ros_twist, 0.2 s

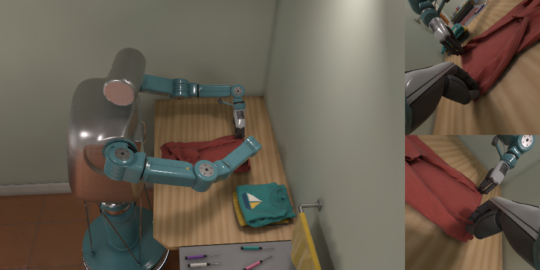R 603 -2 808, 2 -8 -100, 18 98 -7, 0, tips 17 43 122, 22 58 125, 4 56 124. L 612 197 785, 0 0 -100, -10 99 0, 0, tips 17 -42 123, 22 -55 125, 4 -53 123. Base. Camera 230 -1205 2220, 10 70 -71, 99 -13 2

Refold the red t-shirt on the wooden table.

right_twist: {linear: {x: 0.005, y: 0.027, z: 0.004}, angular: {x: -0.16, y: -0.07, z: -0.08}}
right_gripper: {position: 0.000}
right_thumb: {thumb_x: 0.000, thumb_y: 0.000, thumb_z: 0.000}
right_index: {index_x: 0.000, index_y: 0.000, index_z: 0.000}
right_middle: {middle_x: 0.000, middle_y: 0.000, middle_z: 0.000}
left_twist: {linear: {x: 0.000, y: 0.000, z: 0.000}, angular: {x: 0.00, y: 0.00, z: 0.00}}
left_gripper: {position: 0.000}
left_thumb: {thumb_x: 0.000, thumb_y: 0.000, thumb_z: 0.000}
left_index: {index_x: 0.000, index_y: 0.000, index_z: 0.000}
left_middle: {middle_x: 0.000, middle_y: 0.000, middle_z: 0.000}
cmd_vel: {linear: {x: 0.000, y: 0.000}, angular: {z: 0.00}}
